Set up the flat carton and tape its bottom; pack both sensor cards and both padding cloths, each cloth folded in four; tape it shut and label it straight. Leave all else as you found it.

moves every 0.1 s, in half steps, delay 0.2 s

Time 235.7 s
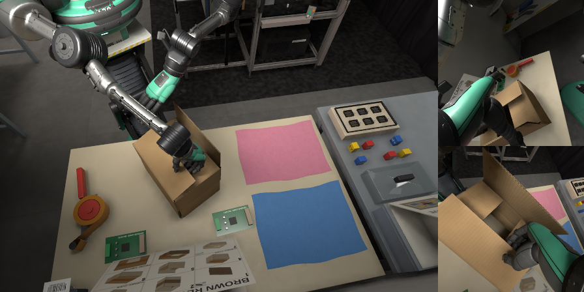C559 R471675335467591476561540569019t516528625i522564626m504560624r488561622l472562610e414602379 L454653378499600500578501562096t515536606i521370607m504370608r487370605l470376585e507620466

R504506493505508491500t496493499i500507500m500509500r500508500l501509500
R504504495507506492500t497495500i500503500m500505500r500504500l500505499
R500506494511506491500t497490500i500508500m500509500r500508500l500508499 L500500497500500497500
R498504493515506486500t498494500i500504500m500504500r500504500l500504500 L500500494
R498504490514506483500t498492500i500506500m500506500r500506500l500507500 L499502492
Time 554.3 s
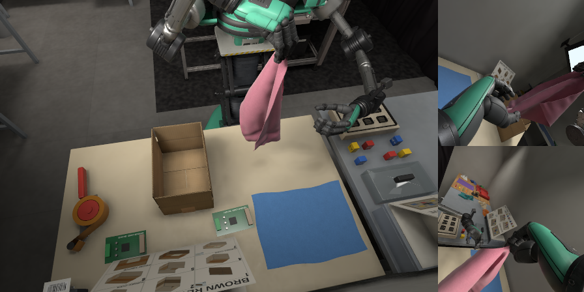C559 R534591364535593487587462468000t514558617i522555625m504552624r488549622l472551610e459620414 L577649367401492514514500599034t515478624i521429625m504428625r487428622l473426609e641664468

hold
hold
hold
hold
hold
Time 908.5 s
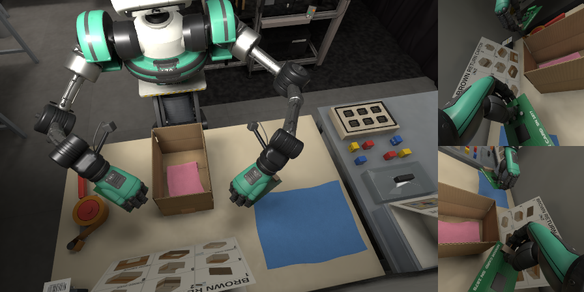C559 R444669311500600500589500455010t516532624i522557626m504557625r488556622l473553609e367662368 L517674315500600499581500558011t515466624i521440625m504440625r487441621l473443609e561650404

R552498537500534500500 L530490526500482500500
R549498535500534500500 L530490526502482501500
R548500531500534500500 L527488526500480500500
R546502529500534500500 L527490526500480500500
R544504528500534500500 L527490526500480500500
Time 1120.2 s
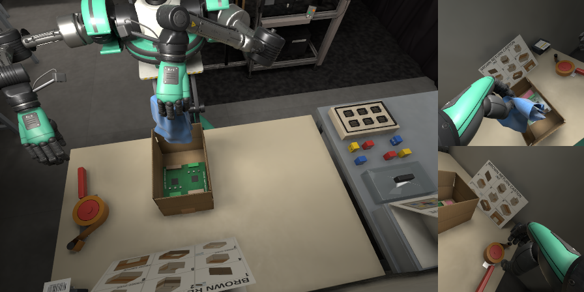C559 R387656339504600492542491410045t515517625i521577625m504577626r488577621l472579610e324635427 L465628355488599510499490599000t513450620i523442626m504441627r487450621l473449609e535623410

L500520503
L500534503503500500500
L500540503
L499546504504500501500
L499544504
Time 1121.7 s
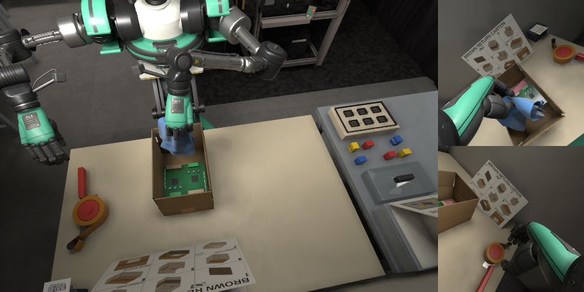C559 R387656339504600492542491410045t515517625i521577625m504577626r488577621l472579610e324635427 L465657358488598516498483599000t513450620i523442626m504441627r487450621l473449609e540638413

L498544511
L498544511503500500500
L499544513504500501500
L498542514504500501500
L498542517506500500500
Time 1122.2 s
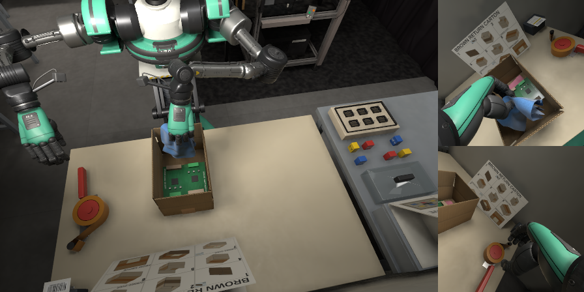C559 R387656339504600492542491410045t515517625i521577625m504577626r488577621l472579610e324635427 L464669361488597519498481598000t513450620i523442626m504441627r487450621l473449609e542643414

L496542520
L496542520503498500500
L498540514504496501500
L500536503506496500500
L504530490
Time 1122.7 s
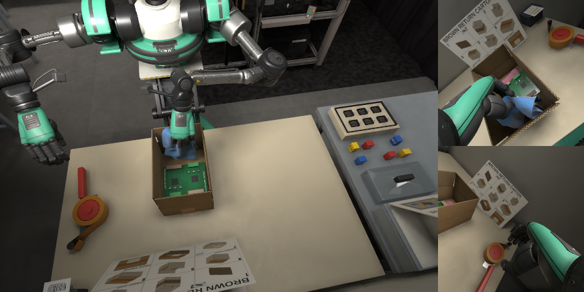C559 R387656339504600492542491410045t515517625i521577625m504577626r488577621l472579610e324635427 L463680366487597523497477597000t513450620i523442626m504441627r487450621l473449609e543649416

L503522484503498500500
L502514486
L501506493
hold
hold
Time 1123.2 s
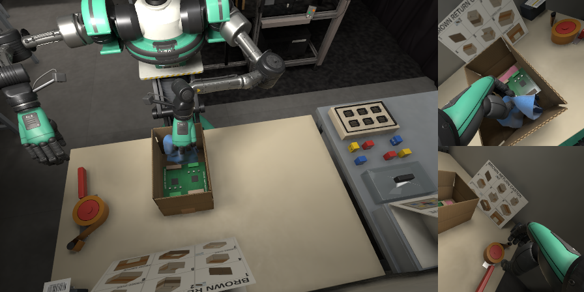C559 R387656339504600492542491410045t515517625i521577625m504577626r488577621l472579610e324635427 L464686363487596525496474596000t513450620i523442626m504441627r487450621l473449609e543652417

hold
L500500500
hold
hold
hold
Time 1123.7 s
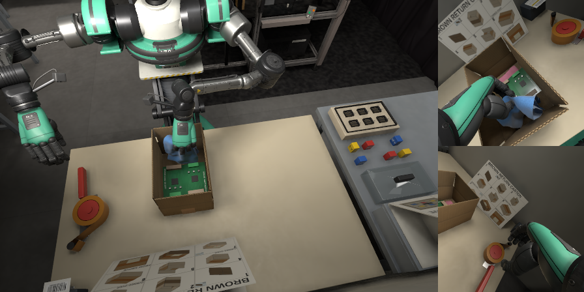C559 R387656339504600492542491410045t515517625i521577625m504577626r488577621l472579610e324635427 L464686363487596525496474596000t513450620i523442626m504441627r487450621l473449609e543652417

hold
hold
hold
hold
hold
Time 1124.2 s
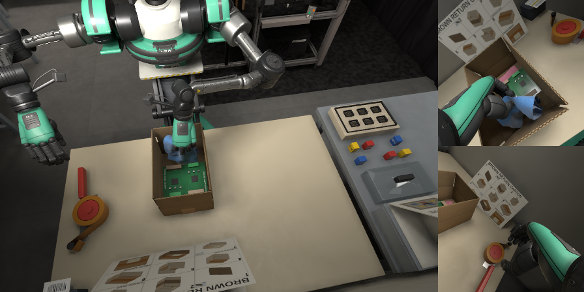C559 R387656339504600492542491410045t515517625i521577625m504577626r488577621l472579610e324635427 L464686363487596525496474596000t513450620i523442626m504441627r487450621l473449609e543652417

hold
hold
hold
hold
hold
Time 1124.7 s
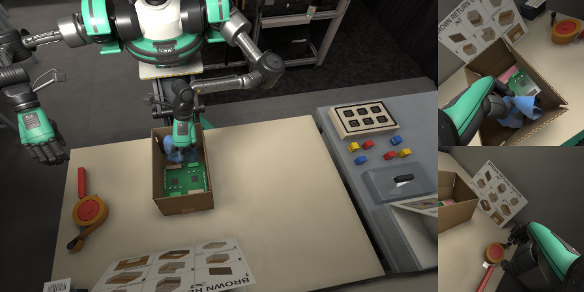C559 R387656339504600492542491410045t515517625i521577625m504577626r488577621l472579610e324635427 L464686363487596525496474596000t513450620i523442626m504441627r487450621l473449609e543652417

hold
hold
hold
L501502493
L502504486500498500500e497494497
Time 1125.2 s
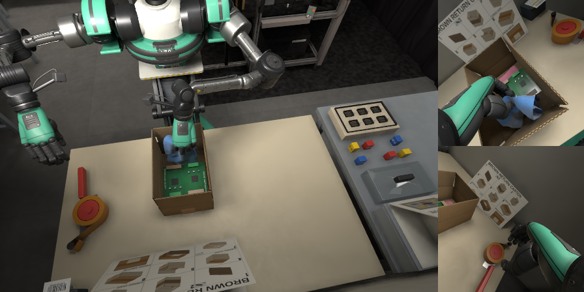C559 R387656339504600492542491410045t515517625i521577625m504577626r488577621l472579610e324635427 L464686363487596525496474596000t513450620i523442626m504441627r487450621l473449609e543652417

L503506479
L504508474
L505510473502498501500
L506510471
L506510471503498500500
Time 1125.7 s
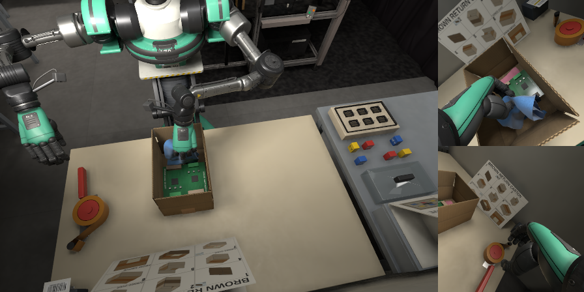C559 R387656339504600492542491410045t515517625i521577625m504577626r488577621l472579610e324635428 L465688358487596525495474596000t513450620i523442626m504441627r487450621l473449609e541651416

L505512473
L505514473
L505516473502498501500
L505516473503498500500
L504516474503498500500
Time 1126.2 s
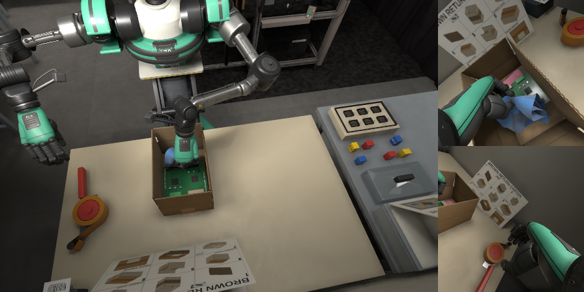C559 R387656339504600492542491410045t515517625i521577625m504577626r488577621l472579610e324635428 L466691351486595527494472596000t513450620i523442626m504441627r487450621l473449609e538652414

L505516476
L504518477502498501500
L504520477503498500500
L503522479503498500500
L503522479
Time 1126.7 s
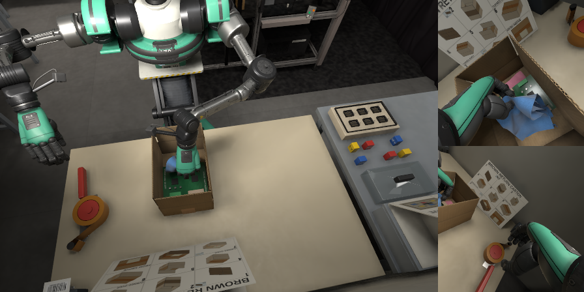C559 R387656339504600492542491410045t515517625i521577625m504577626r488577621l472579610e324635428 L467696344485594530492469595000t513450620i523442626m504441627r487450621l473449609e535653412

L504524480503498500500
L503524481
L503524481
L503526484500498500500
L503526487497498500500
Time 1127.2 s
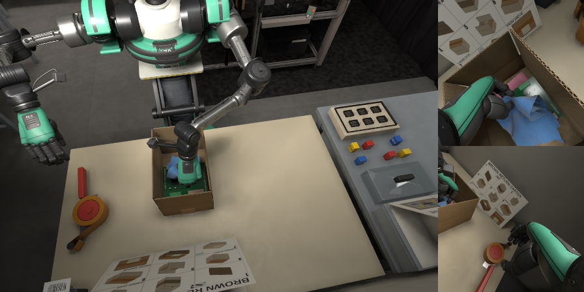C559 R387656339504600492542491410045t515517625i521577625m504577626r488577621l472579610e324635428 L468702339485594532491467594000t513450620i523442626m504441627r487450621l473449609e530655411

L502528489496498499500
L501526487496498499500e496504499
L501524490496498499500e498502499
L502520491494498500500
L501516493
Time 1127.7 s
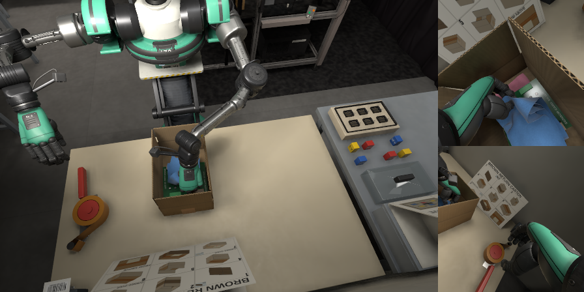C559 R387656339504600492542491410045t515517625i521577625m504577626r488577621l472579610e324635427 L468709335485594530489469594000t513450620i523442626m504441627r487450621l473449609e528657410

L501512496
L498506499498500499500
hold
hold
hold
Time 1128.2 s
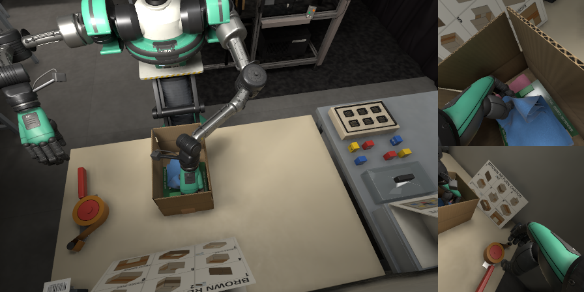C559 R387656339504600492542491410045t515517625i521577625m504577626r488577621l472579610e324635427 L468713334485595527489471595000t513450620i523442626m504441627r487450621l473449609e528658410

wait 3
L502500501497500500500
Lt506480489i497520491m500513494r500499500l499498500
L500500500497500500500t503497498i497509496m500505496r500493501l500495500
L500500500496500499500t502511504i497502499m500502498r500492500l500494500
L500500500494500500500t501520504i497494499m501495498r501492499l500491500
L500500500494500500500t503517505i497498500m501500499r500496500l500494500
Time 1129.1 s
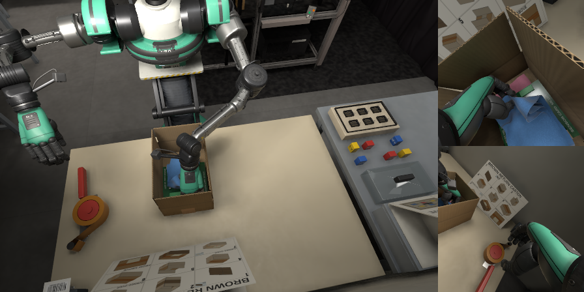C559 R387656339504600492542491410045t515517625i521577625m504577626r488577621l472579610e324635427 L468713334485595525489473596000t514451620i525443626m503442627r487448621l472447609e528658411

L501500498496500499500t502516502i498492500m501494499r500492500l500493500
L502502501496500499500t500504501i498495500m500497500r500495501
L500500500496500499500t500506499i499490499m500491499r500491500l500492500
L500500500496500499500i499490500m500491500r500493500l500492500
L500498500497500500500i500491500m500491500
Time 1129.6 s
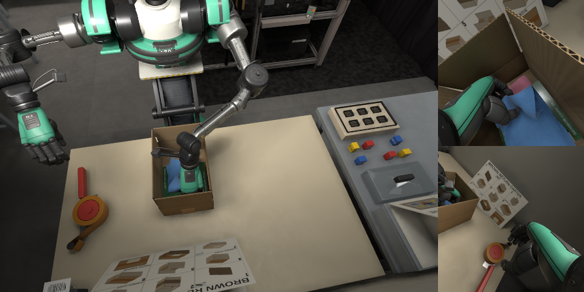C559 R387656339504600492542491410045t515517625i521577625m504577626r488577621l472579610e324635427 L468713333485597521488477597021t516472625i520436625m504436625r487437621l473436609e530659411

Li500494500
Lm500498500
L500500500i501500500m500501500
Li501501500m500502500
Li501503500m500503500
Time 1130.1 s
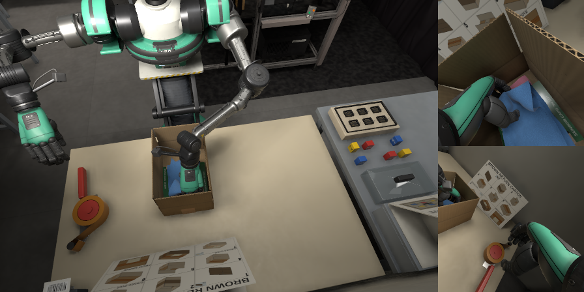C559 R387656339504600492542491410045t515517625i521577625m504577626r488577621l472579610e324635427 L468713333485597519488479597035t515475624i520425625m504425625r487430621l473428609e530659412

Li500504500m500503500
Lm500503500
Li500503500
hold
hold
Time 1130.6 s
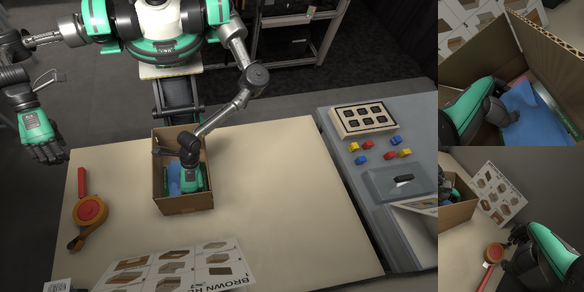C559 R387656339504600492542491410045t515517625i521577625m504577626r488577621l472579610e324635427 L468713333485597519488479597032t515476624i521429625m504429625r487430621l473428609e530659412

R503500497500496500500 L501498493493500499500
R505500494500492500500t500501500m500499500r500499500l500499500 L502496486484500497500
R509498489500488500500i500499500 L502494483479500497500i500500501
R512498484500484500500t500502500i500498500m500498500r500498500 L502490486477500496500
R514498481500480500500t501505499m500498499l500498500 L501486493484500497500
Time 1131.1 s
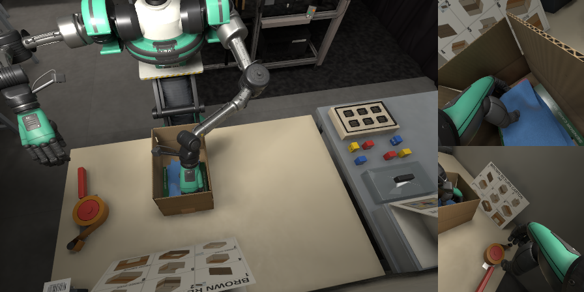C559 R388656338504600492546491411044t515517625i521577625m504576626r488577621l472579610e324636427 L468713331486598512488486598030t515476624i521431625m504430625r487430621l473428609e531659412

R516500479500478500500t500502500m500498500l500499500 L500482500493500499500
R516500479498478499500t500504500i500498500m500498500r500498500l500498500 L502474501
R517500478498478499500t500510498i500495499m500497499r500498500l500497500 L502470501498498499500
R518500476498478499500t500501500i500499500m500499500 L500464503
R518498476498478499500t500506499i500497500m500497500r500498500 L500460503
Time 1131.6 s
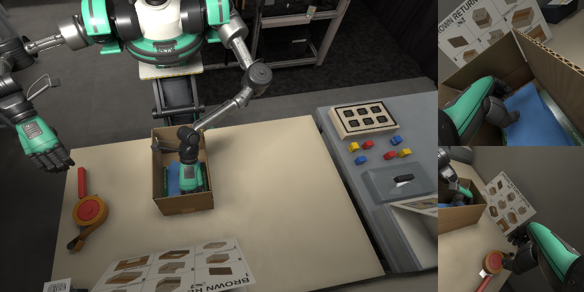C559 R392656332506600493561491421037t515522624i521574625m504573625r488574621l472577610e327638420 L469708329488599503488496599030t515476624i521431626m504430625r487430621l473428609e533659413

R518498476500480500500t500496501i500500501m500499501 L502458504e505478497
R517498478499484502500t500501500i500499500l500499500 L502462504498500499500e505478497
R514500483497488500500t500496501 L502468504
R509500489498490499500 L500478506
L500486503
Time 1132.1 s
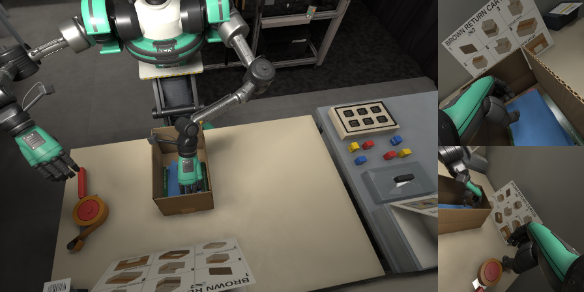C559 R396656326507600493574490433031t515525624i521571625m504571626r488572621l473574610e333639412 L469699330489599501487497599030t515476624i521431626m504430625r487430621l473428609e535654413

R501498498
hold
hold
hold
R515500495499494502500t500501500i500499501m500499500r500499500l500499500 L499482507501498498500
R532502488496488505500t500502500m500497500r500498500l500498500 L500464516500498497500
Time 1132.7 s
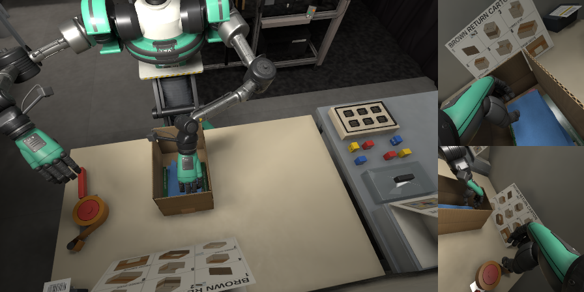C559 R397656325508599493576490436033t515523625i521571625m504571626r488572621l473574610e334640410 L469696331489599502487497599030t515476624i521431626m504430625r487430621l473428609e535653412

R551504481493480505500t500504499i500499500m500498499r500497500l500497500 L499442523
R561506479492474506500t501511498i500495499m500496499r500496500l500497500 L499434528500498497500
R567506478492472506500t500502500i500497500m500499500 L498430533498498496500
R567508478492474506500t500508499i500494499m500497500r500497500l500497500 L497436534e511468499
R568508480491474508500t499498501i500499500m500499500r500499500 L498444536498500496500
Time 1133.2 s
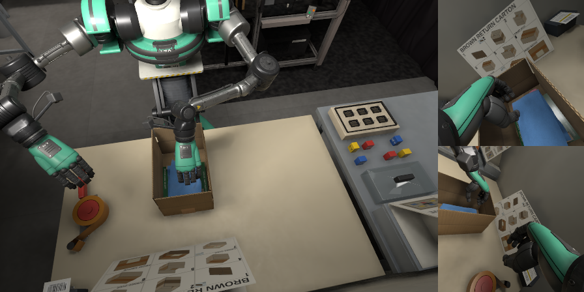C559 R408657321505599490586490449023t516530623i521568625m504568625r488568621l473571610e341641403 L469685336491600501485498599030t515476624i521431626m504430625r487430621l473428609e537650413

R567510481491472508500t500505499i500496499m500498499r500498500l500497500e551496462 L497456537501498496500
R568510482492474506500t501512496i500493498m500496499e552496468 L496470539501498496500
R567510484490476505500t500498500i500500501m500499500r500497500l500498500e550494470 L494482540
R567512487490478505500t500503499i500499500m500499500e552500474 L494492540500500497500
R566514488490480505500t499493503i500502501m500500501r500499500l500498500e551502475 L496498541
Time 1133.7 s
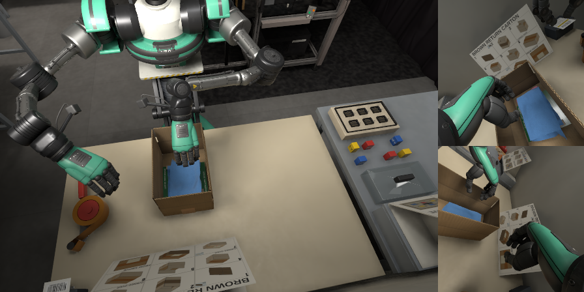C559 R425660315503599484596493471009t516538622i521561624m504564624r488565621l473567610e354641393 L469673346495600499484500599030t515476624i521431626m504430625r487430621l473428609e540644413

R567514487490480502500t500499501i500499500r500499500e551502478 L496498541501500496500
R567516487490480502500t501509497i500494498m500497499r500498500l500498500 L494500543
R566516488489482504500t500499500i500501500m500499500 L493498544
R566518491490482505500t501506498i500498499m500498499r500498500l500498500 L493500544501500498500
R566518491490482505500t499494503i500502502m500500501 L493500547
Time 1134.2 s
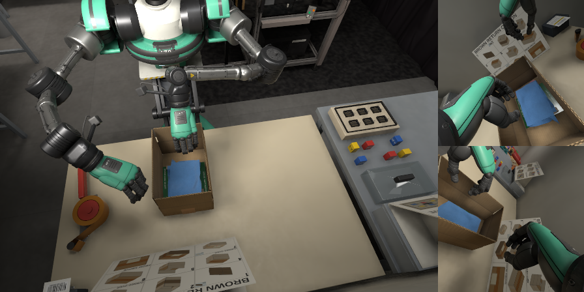C559 R443663311503597476599495491007t516538622i521559624m504563624r488562621l473564610e368641386 L468672356497600499484500599030t515476624i521431626m504430625r487430621l473428609e542644414

R568520492490482502500t500500501i500500501r500498500l500498500 L493498547503500497500
R568522492490482502500t501511496i499494498m500496499 L492498549
R566524494492482503500t500500501i500498500m500496500l500498500 L491498547
R559520496492482503500t500501500i500498500m500499500 L490500545501500498500
R552520498492484503500t499493503i501503502m500500501 L493498539e500492500
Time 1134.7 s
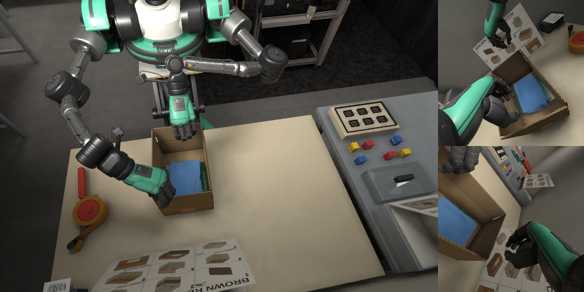C559 R460669309504595469600498507002t516542622i521557624m504560625r488560621l473562610e383642383 L466672369499600500484500599030t515476624i521431626m504430625r487430621l473428609e543644415

R538514499493488502500i500500501m500499500 L494498532500502497500e503486500
R527510500494492500500m500499500 L497498521e503484500
R513506501 L498502511501500498500e501490498
hold
hold
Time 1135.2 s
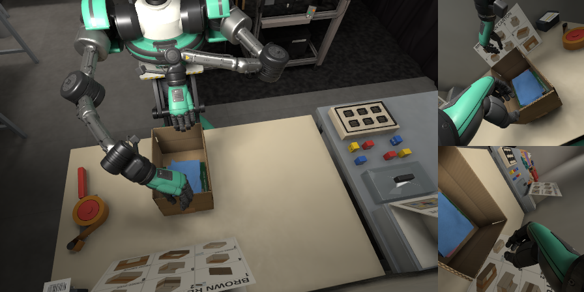C559 R471673308506593465598501519008t515536625i521558626m504559625r488560621l473561610e395641382 L465673377500600500484500599030t515476624i521431626m504430625r487430621l473428609e544643415

hold
R500510500 L500510503
R500522500 L500522503
R500534500 L502534501
R500536500 L501538498
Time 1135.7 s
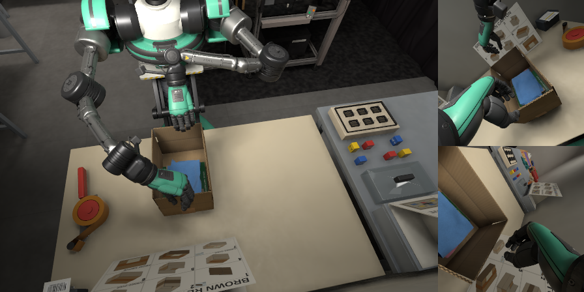C559 R471675308506593464598501518008t515536625i521558626m504559625r488560621l473561610e396642382 L465674377500600500484500599030t515476624i521431626m504430625r487430621l473428609e544642415

R500534500 L500534500
R499526502 L502528501
R500516503 L502518501
R499510504502500501500 L500514500499502502500
R498504511504500501500 L501506490
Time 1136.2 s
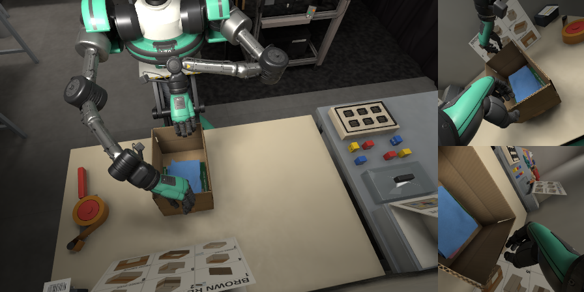C559 R471683308506593464598501518008t515536625i521558626m504559625r488560621l473561610e395646383 L465682377500600500484500599030t515476624i521431626m504430625r487430621l473428609e545646417

R497500521507500501500e484496500 L504502480500500500500
R495498527509500502500 L504498474
R494498529510500504500i500501499 L504498474
R497502534511498502500i501501499 L505500473t500493500
R498506536513498501500 L508502470t500484499
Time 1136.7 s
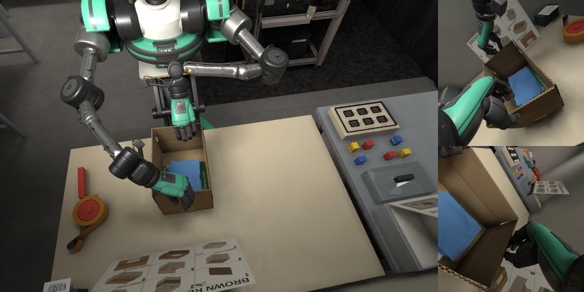C559 R470683312504595469598501518007t515536625i520558626m504559625r488560621l473561610e393646383 L465684374500600501485499599040t515485625i521431626m504430625r487430621l473428609e545647417

R500510537514498502500 L509506465t501474499
R498514538513496503500 L509508463t502462499
R503518545515494505500i504499500 L511510460t503453497
R502520552515490505500 L514512456t504445495
R501500498497498500500t502498500i506495500l500501500 L500498500500500500500t505439493
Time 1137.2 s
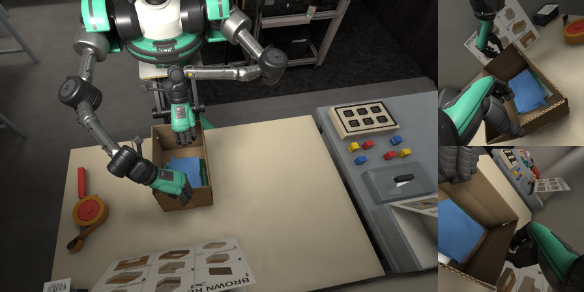C559 R468684315503597477599500514010t514536625i516562625m504559625r488560621l473561610e391647383 L465684370500600502486498599064t513509623i521431626m504430625r487430621l473428609e544647417

Rt504497500i507493499 L500498503t505436492
Rt504497500i506492499 Lt504443491
Rt501499500i504494499
Rt500501500i504495499 Lt503453489
Rt499501500i504497499
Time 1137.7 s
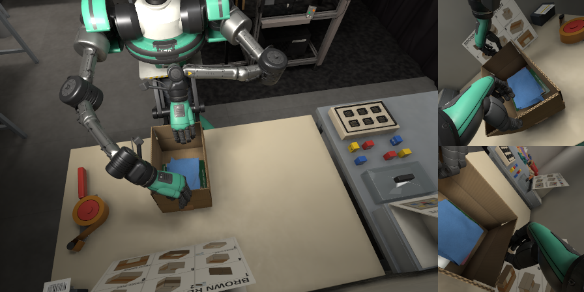C559 R468684313502597477599500510010t516534624i520559625m504559625r488560621l473562610e391647383 L465684372500600504488496599048t513493625i521431626m504430625r487430621l473428609e544648417

Lt504452489
Ri504500500
Ri504501501 Lt504452488
Ri503502501
Ri503503501 Lt504451488
Ri503504501
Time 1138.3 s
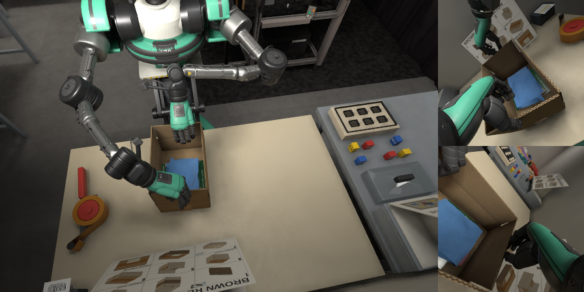C559 R468684313503597477599500511007t515535624i522554624m504559625r488560621l473562610e392646383 L465684372500600504488496599049t512494625i521431626m504430625r487430621l473428609e544648417

Ri503505501
Ri503506501
Ri503506501
hold
Ri503504501
Ri503503501
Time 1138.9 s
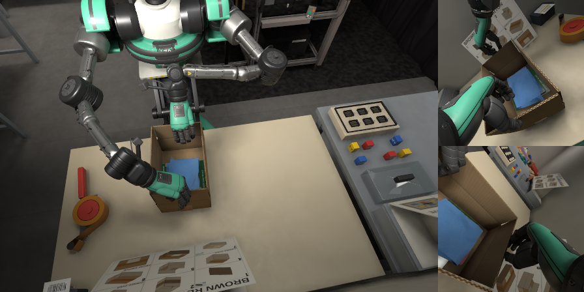C559 R468684313503597477599500511009t515535624i521559625m504559625r488560621l473562610e392646383 L464684372500600504488496599049t512494625i521431626m504430625r487430621l473428609e544648417

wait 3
Ri503500501
hold
hold
Ri503499499
Rt500501500i502498499m500499500r500499500l500499500 L507500482
R505502515498490499500i502498499 L506500487494496500500
R505502512496488499500 L505500494493496499500
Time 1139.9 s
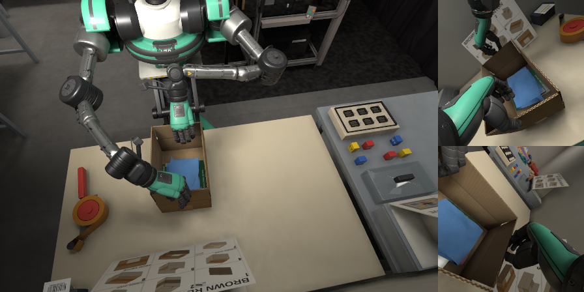C559 R468684313502597477599500511009t515535624i521560626m504559625r488560621l473562610e391646383 L464684372500600504488496599048t512494625i521431626m504430625r487430621l473428609e544648417

R506502508494486500500i502499500 L503500503493496499500
R506502505492484501500 L502500507493494499500
R505502504493486499500 L503500505493494499500t505458488
R503504503493488499500 L500500503
R503504503i502501500 L500500500496498499500t505467489
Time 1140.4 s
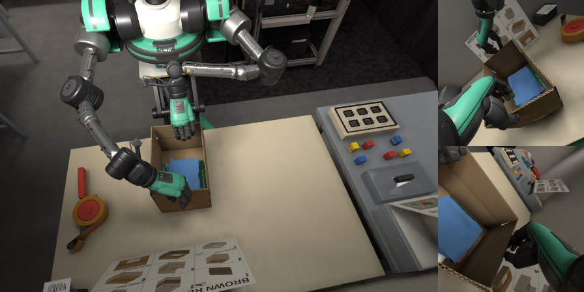C559 R468684312505596472599500517007t515536624i521557625m504558625r488559621l473561610e392647383 L464684376500600501485499599035t512480624i521431626m504430625r487430621l473428609e544648417

R503504505497492500500 L501500498496498499500t505471490
Ri502502501 Lt505474491
R502504507i502503501 Lt505477492
Lt505478493
Ri502503501 Lt505479493
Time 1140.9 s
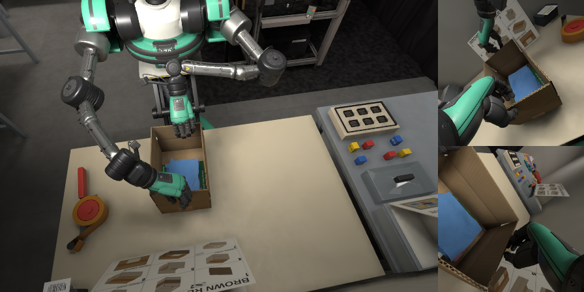C559 R469683311506595470598500521006t515536624i521556625m504558625r488559621l473561610e392647383 L464685378500600499484501599025t513470623i521431626m504430625r487430621l473428609e544649417

R502504504i502504501 L501498493t505480494
R503502500499498502500 L500498500t505481495e501492498
R504500495500500503500t500498500i502506501m500502500r500502500l500502500 L499498507t505482495
R504494495500502503500i501507501 L499498507500500500500t504485496
R504486495t500496500i501509501m500505500r500504500l500504500 L500498506t502490497
R503474500500500500500t500495500i501509500m500505500r500505500l500505500 Lt501495498
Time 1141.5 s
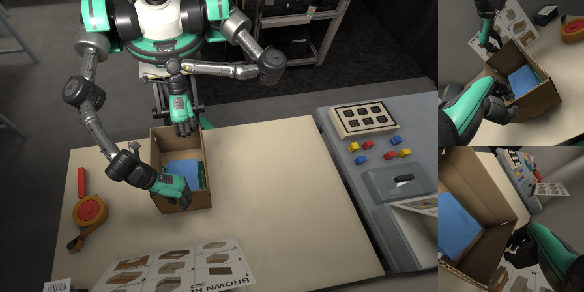C559 R469683310505595470598501520009t515535624i522559626m504559625r488560621l473562610e394646383 L464685379500600499484501599018t517464622i521431626m504430625r487430621l473428609e544648417

R502464504 Lt499500500
R500464503502500501500t500493500i499506499m500506500r500506500l500506500 Lt499505501
R499472502t500496500i498500499m500504500l499504500 Lt498508502
R500484506504500501500t500492500i498503500m500508500r500508500l499507500 Lt498513503
R501492508506502500500t500496500i499500500m500504500r500504500l500504500 Lt498512503
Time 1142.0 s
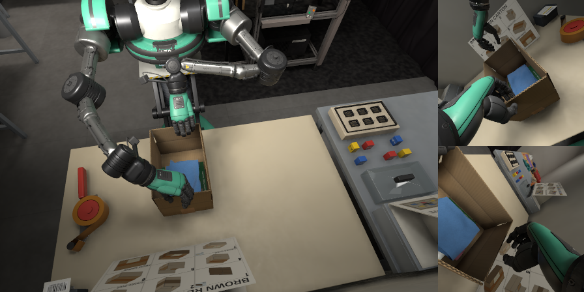C559 R469676310505596471598501520026t515527624i523571625m504566625r488567621l473569610e395643382 L464684379500600499484501599016t518462621i521431626m504430625r487430621l473428609e544648417

R501494514507502501500t500492500i500506500m500508500r500508500l500508500 Lt498509502
R500496521507502501500t500497500i500503500m500503500r500503500l500503500
R500496527507502501500t500492500i500508500m500507500r500507500l500507500
R499498531507502501500t500497500i500503500m500502500r500502500l500502499e476504500
R500498534507500501500t500492500i500507500m500507500r500507500l500507499e472500502
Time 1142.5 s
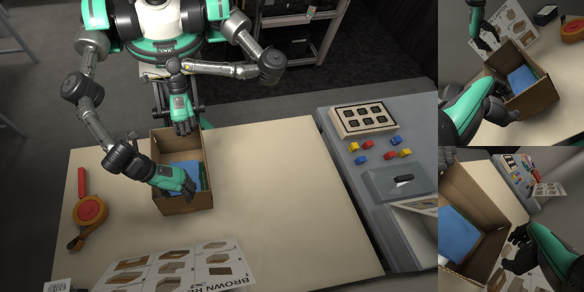C559 R470674314504597476598501519040t515520624i521575625m504575625r488575621l472577610e395642382 L464684379500600499484501599030t515475625i521431626m504430625r487430621l473428609e544648417

R500498537507500501500t500497500i500502500m500503500r500502500l500502500e475506502
R500498537507502501500t500493500i500507500m500507500r500507500l500507500
R500498534507502501500t500497500i500502500m500502500r500503500l500502500
R498500533507502501500t500493500i500507500m500507500r500507500l501504500
R497500531507500501500t500497500i500502500m500503500r500502500l500502500
